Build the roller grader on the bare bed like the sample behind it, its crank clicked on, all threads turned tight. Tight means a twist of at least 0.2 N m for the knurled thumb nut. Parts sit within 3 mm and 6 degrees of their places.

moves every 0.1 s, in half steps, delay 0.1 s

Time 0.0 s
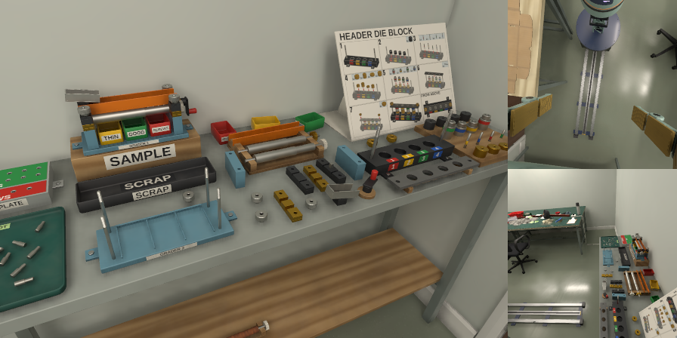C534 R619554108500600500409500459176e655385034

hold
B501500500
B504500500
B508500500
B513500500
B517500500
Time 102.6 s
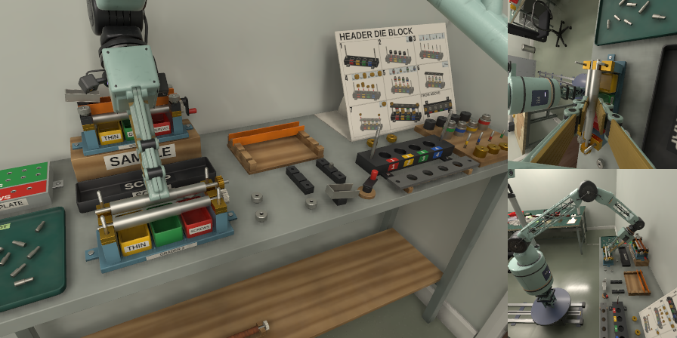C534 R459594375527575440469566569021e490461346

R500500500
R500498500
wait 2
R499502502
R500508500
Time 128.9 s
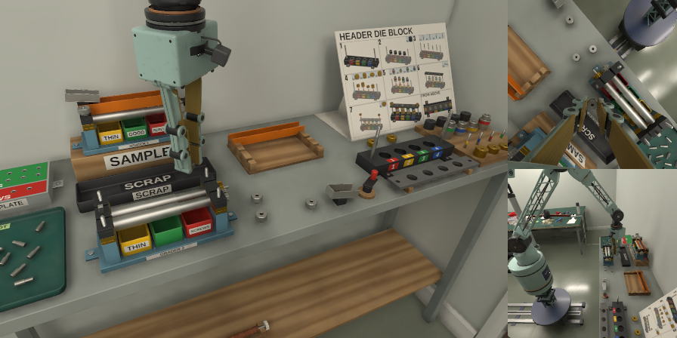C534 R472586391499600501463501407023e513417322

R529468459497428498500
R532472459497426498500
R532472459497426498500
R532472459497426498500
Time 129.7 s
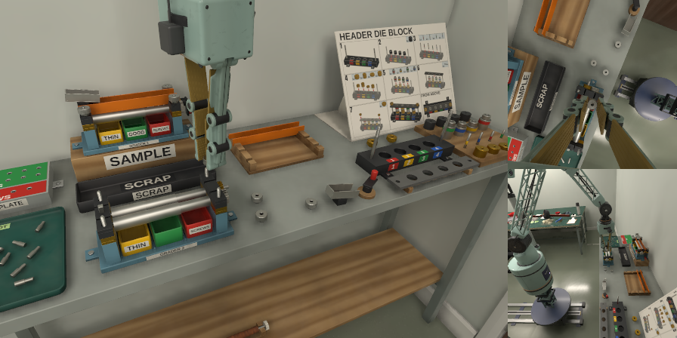C534 R485573374499600501565502424023e524402306

R515492481498466499500
R509504489498480499500
R504510495498492499500
R498510499498496499500
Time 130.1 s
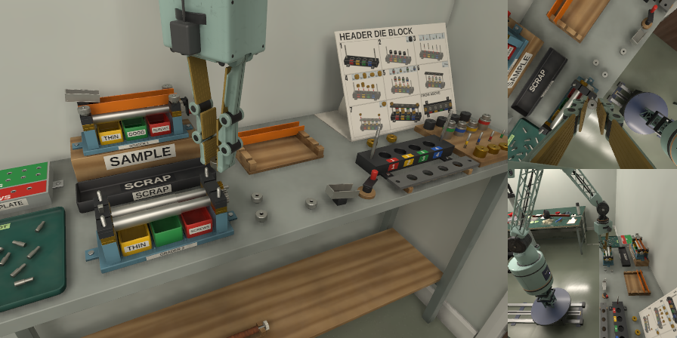C534 R487572371500600500580500440023e527399303

hold
R500500500
hold
R500504500
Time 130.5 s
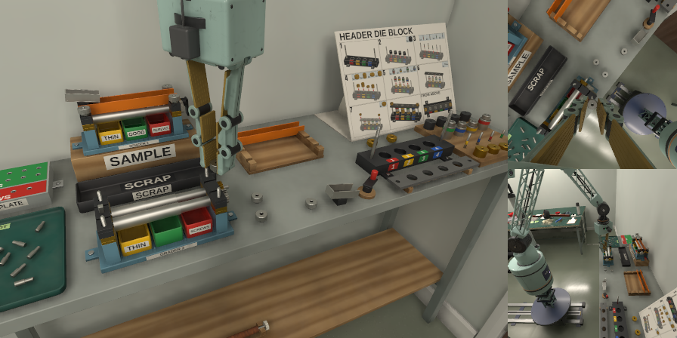C534 R487573371500600500580500441023e526400304

R500520500
R499536502
R500542503
R502534501
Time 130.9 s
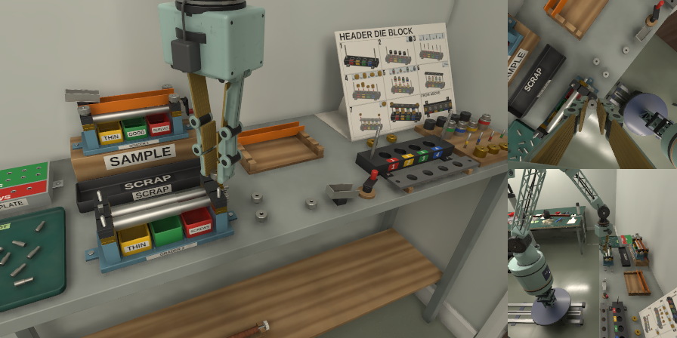C534 R487579371500600500580499441023e524402306

R500524500
R498516499
hold
hold
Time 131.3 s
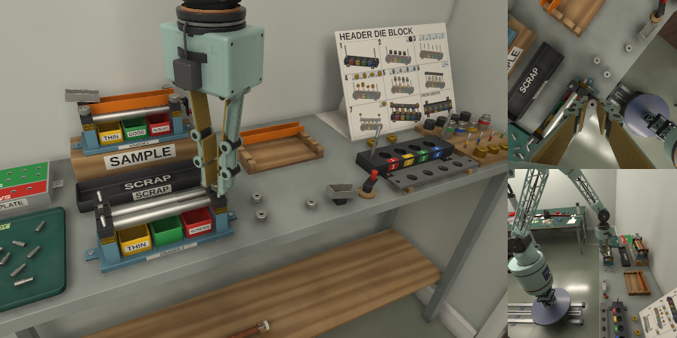C534 R487584371500600500580500441023e522405310

hold
hold
R500506500
R500512500
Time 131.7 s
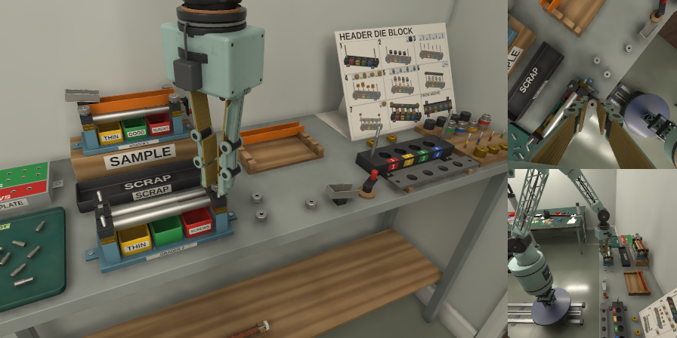C534 R487584371500600500580500441023e523405310

R500514500
R500512500
hold
hold
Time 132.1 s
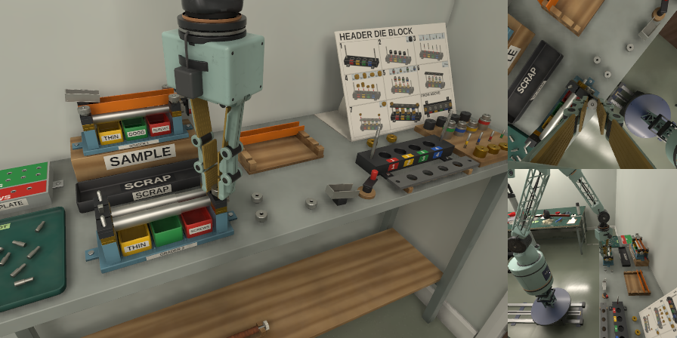C534 R487586371500600500580500441023e522406311

R500504500500534500500
R500502500500568500500
R500502500500580500500
R500502500500582500500
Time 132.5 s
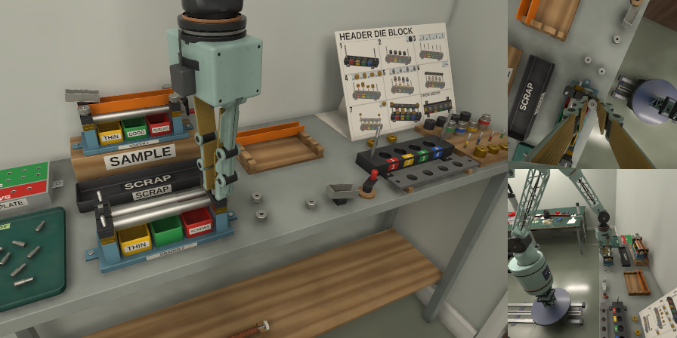C534 R487586371500600500557500418023e522406311

R500502500500582500500
R500502500500580500500
R500502500502580501500
R500502500500580500500
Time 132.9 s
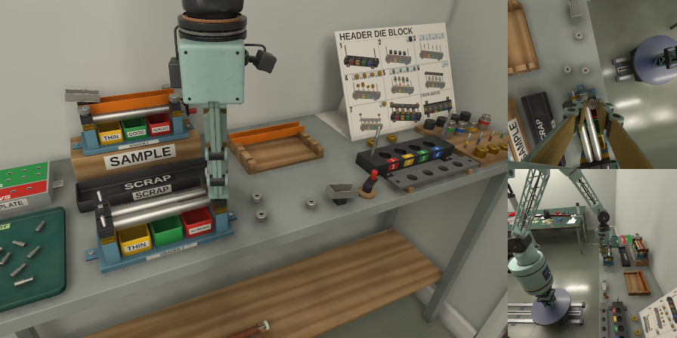C534 R487586371500600500498500400023e522406311

R499502502500580500500
R500502500500580500500
R499502502500580500500
R499502502500580500500
